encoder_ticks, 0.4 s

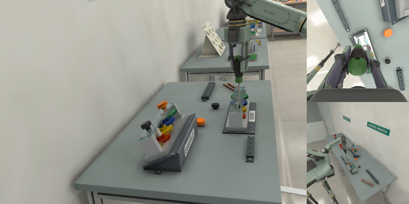R joints -72 119 64 89 59 114 99, 645 147 275, 0 0 -100, 77 -64 0, 33. Torso joints 605. Base. Camera 915 1337 568, 5 -95 -32, -99 -2 -11
1233,3398,2772,3055,2721,3345,3179,33,605,0,0,2048

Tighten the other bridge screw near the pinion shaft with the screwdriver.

1226,3396,2766,3067,2716,3343,2573,0,605,0,0,2048
